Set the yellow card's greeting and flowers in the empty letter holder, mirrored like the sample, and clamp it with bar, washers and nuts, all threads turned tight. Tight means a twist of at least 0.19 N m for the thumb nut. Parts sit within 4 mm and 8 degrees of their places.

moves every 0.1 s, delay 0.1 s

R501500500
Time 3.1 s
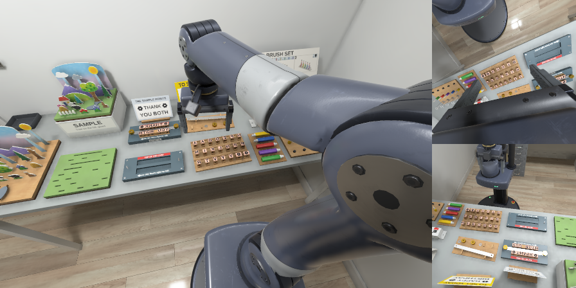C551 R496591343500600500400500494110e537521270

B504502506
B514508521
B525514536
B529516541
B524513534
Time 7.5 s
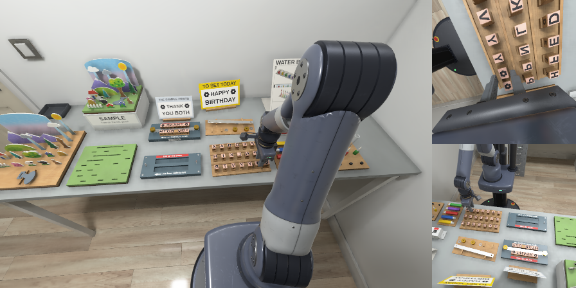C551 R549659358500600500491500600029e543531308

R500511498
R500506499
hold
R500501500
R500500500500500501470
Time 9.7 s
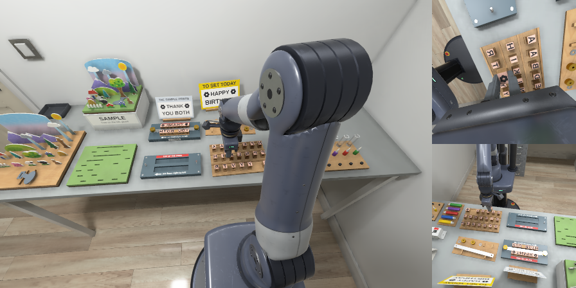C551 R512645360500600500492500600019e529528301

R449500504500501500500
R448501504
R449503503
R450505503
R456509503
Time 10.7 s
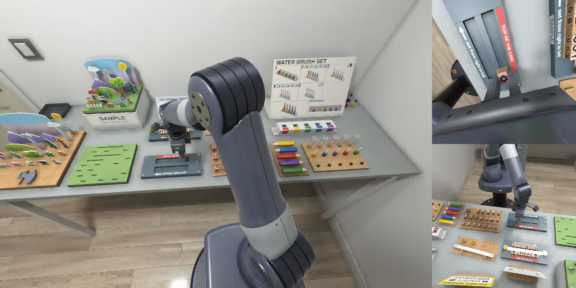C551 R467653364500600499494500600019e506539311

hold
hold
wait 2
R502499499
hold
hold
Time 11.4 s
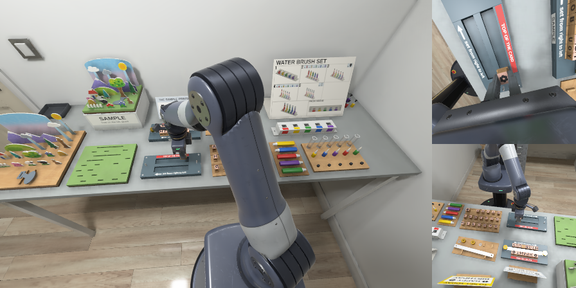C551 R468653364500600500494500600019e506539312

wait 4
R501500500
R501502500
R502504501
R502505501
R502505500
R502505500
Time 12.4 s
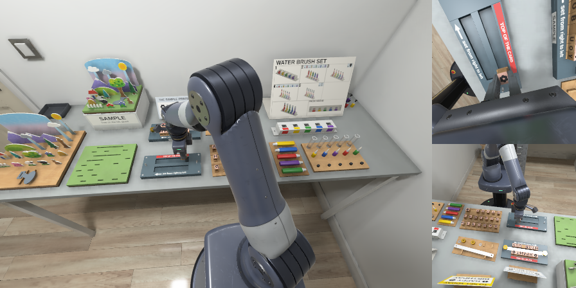C551 R468655365500600500494500600019e506540313

R502505500
R502505500
R502505500
R501505500
R501504499
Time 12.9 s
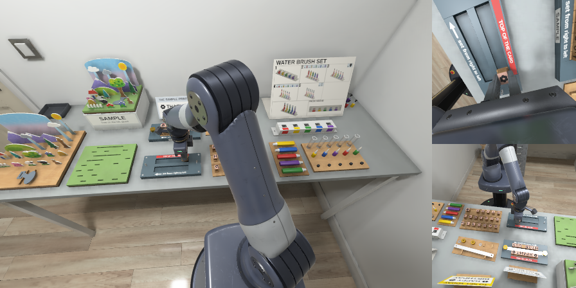C551 R469658365500600500494500600019e505541314

R501504499
R502504499
R502504499
R502504500
R502502500
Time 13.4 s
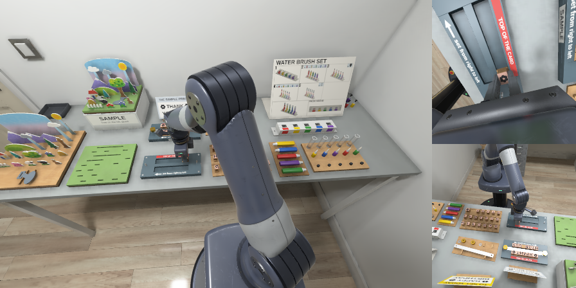C551 R469661365500600500494500600019e504543315

hold
R501500499
hold
hold
R501500499500500500510
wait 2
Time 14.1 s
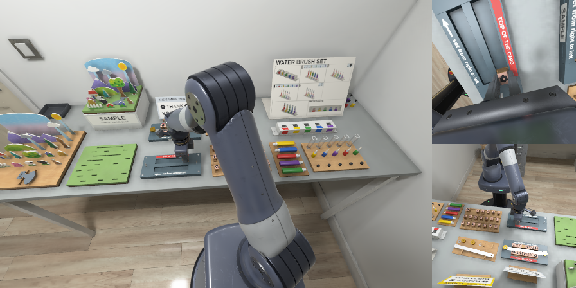C551 R469662365500600500494500600019e504543315

R501499500
R502494500
R503483500
R511474500
R530475501500499500500
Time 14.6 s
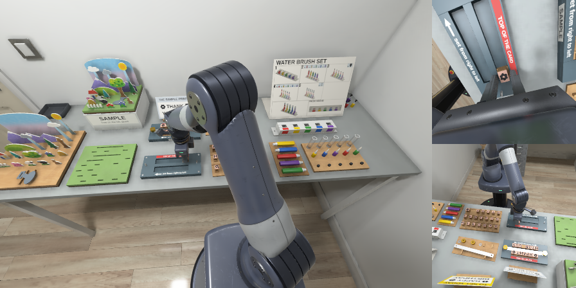C551 R470659365500600500494500600029e505541314

R546482501500498500500
R552489502500498500500
R552496502500498500500
R548505502500498500500
R537511501500498499500
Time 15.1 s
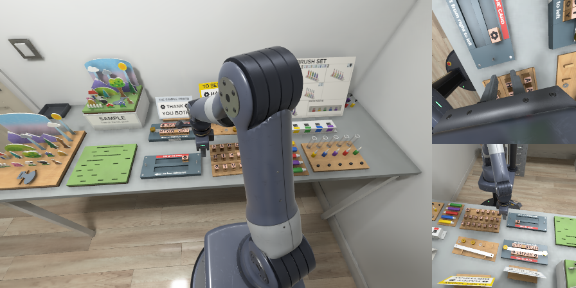C551 R492651366499600500491500600029e519534309

R520514501
R506512500
hold
R501501499
hold
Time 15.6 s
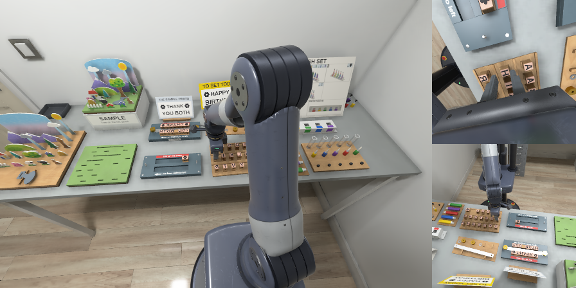C551 R502656366500600500489501599029e522535312

hold
R499505500
R499511501500501500500
R499514500
R500512500
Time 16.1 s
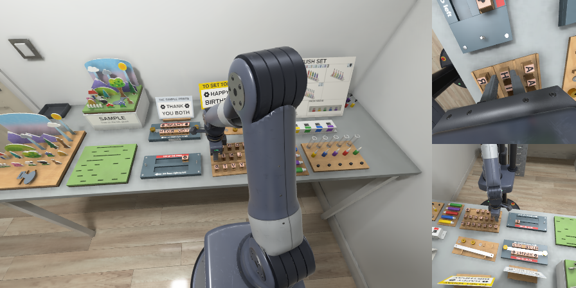C551 R502660366500600500490500600029e521536314

R501508500
R501505499
hold
hold
R501499500501500500471
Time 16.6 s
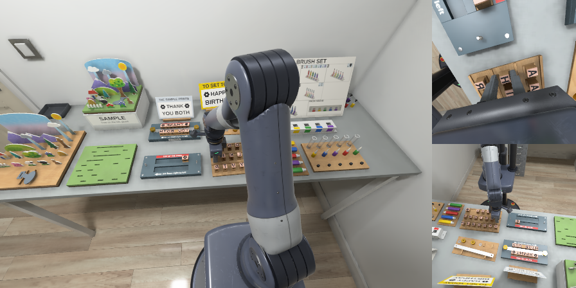C551 R502663366500600500490501600029e520538317

hold
hold
hold
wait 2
R501487499
R499474499
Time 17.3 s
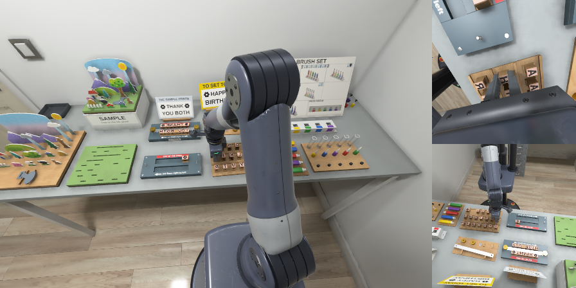C551 R502663366500600500490500600019e520538316

R490467499
R478468498
R464476497500501500500
R453487496500502500500
R448494496
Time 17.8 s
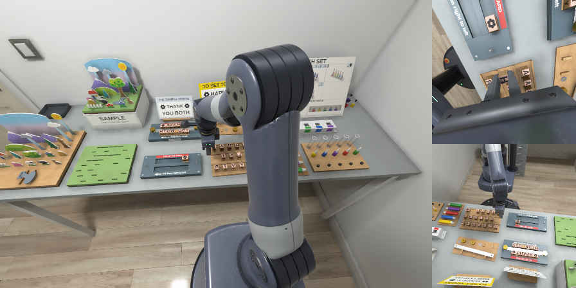C551 R492648366501600501491499600019e519533308

R447498496500502501500
R449504496
R454509496499501501500
R469516497
R487520499500501501500
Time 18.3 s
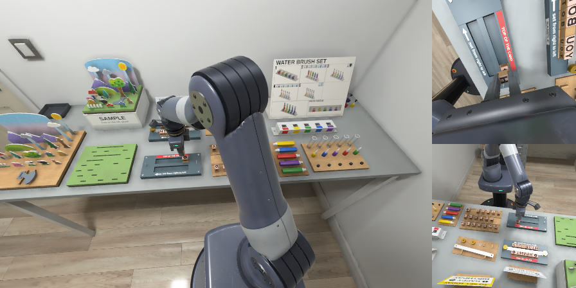C551 R464649364501600500494500600019e505539310

R497519500
R501515500
R502508500
R502502500
hold
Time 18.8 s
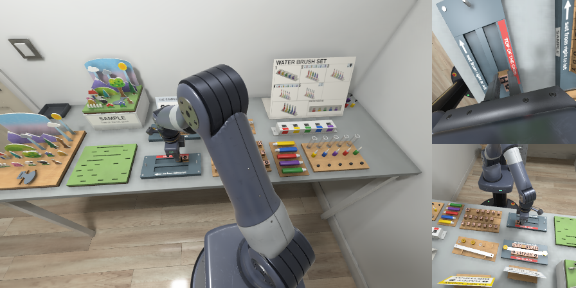C551 R461658364500600500495500600019e501543314

hold
hold
R503500500
R505501500
R505502500
R504503500
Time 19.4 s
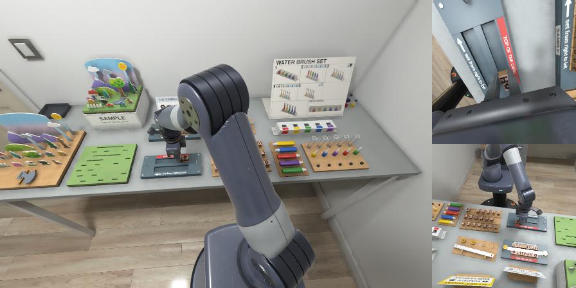C551 R462659364500600500495500600019e501543314

R502505500
R501505500
R502504499
R502503499
R502502499
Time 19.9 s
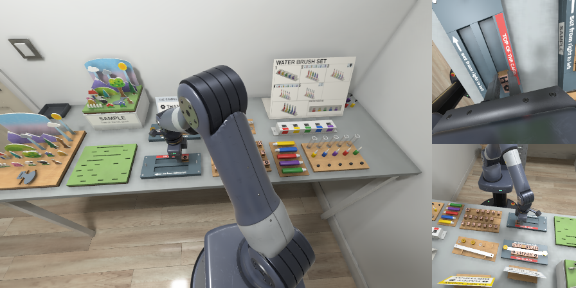C551 R463661364500600500495500600019e501544315

hold
hold
hold
R501500500500500500510
hold
hold
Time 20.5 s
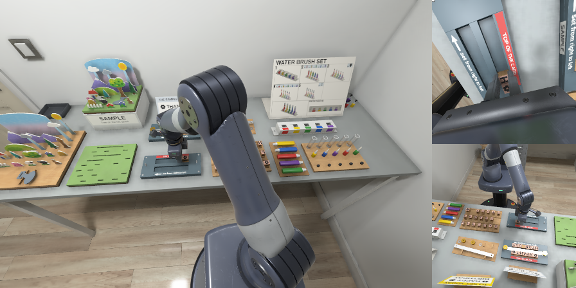C551 R463662364500600500495500600022e501544315

hold
R502494499
R502483499
R509475503
R524475510500499500500
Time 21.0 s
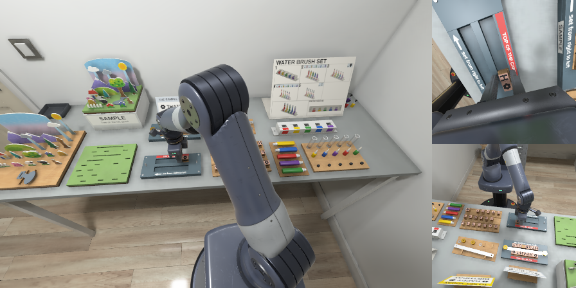C551 R463659364500600500495500600029e502543314

R538479515500498500500
R545486518500498500500
R547493519
R548498520500498500500
R546502519
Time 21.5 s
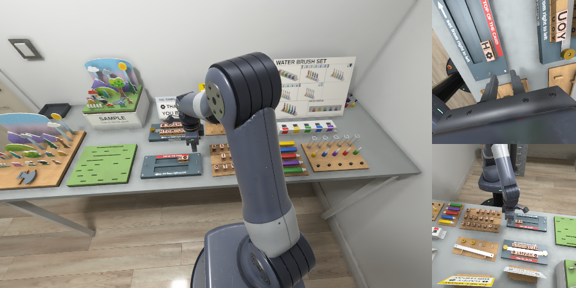C551 R482650372500600500492500600029e514538314

R540509516501499500500
R530515512501499499500
R516515506
R504511501
R501505499500500500500
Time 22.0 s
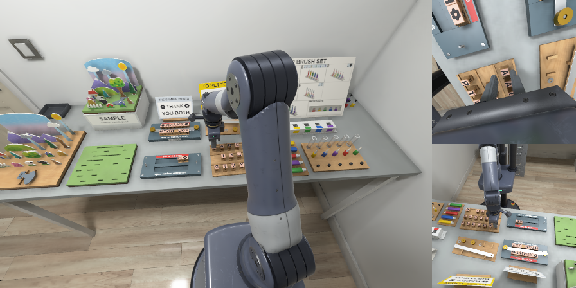C551 R500655380500600500490500599029e521540319

hold
hold
hold
R500506499500501500500
R501512500
R501514500
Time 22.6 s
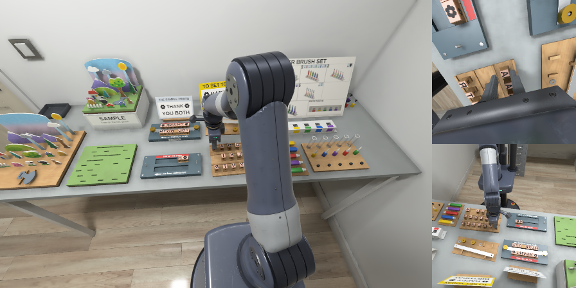C551 R500658380500600500490500600029e520541321

R501512500
R501508499
R501504499
hold
R500500499
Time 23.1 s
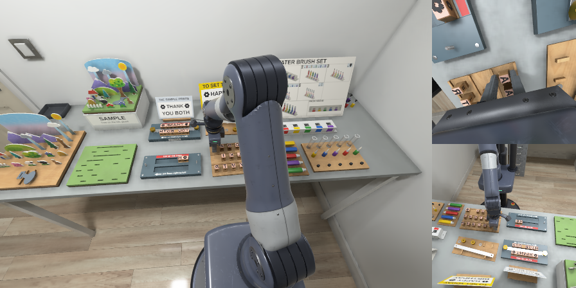C551 R501663380500600500491500600029e519543324

R500499499500500500471
hold
hold
R501500500
hold
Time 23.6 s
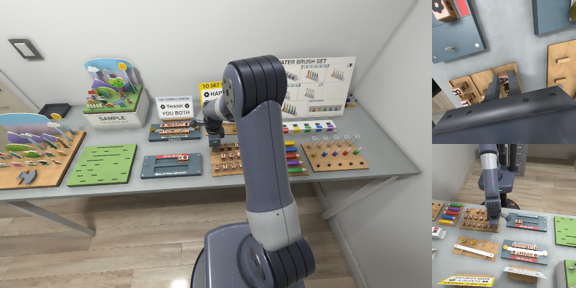C551 R501663380500600500491500600019e519543324

hold
R501488499
R499476499
R493467496
R484467492
R471474488500501500500
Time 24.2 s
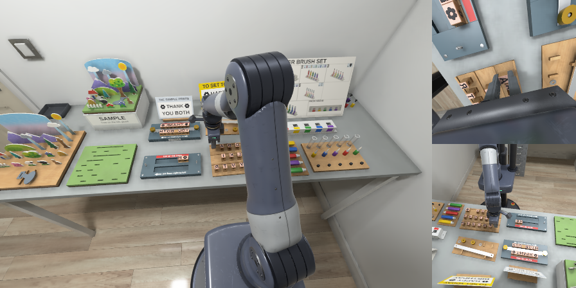C551 R499655380500600500491500600019e520540319

R460484484
R454491482500501500500
R454495482
R454499482500501501500
R455502482500502501500
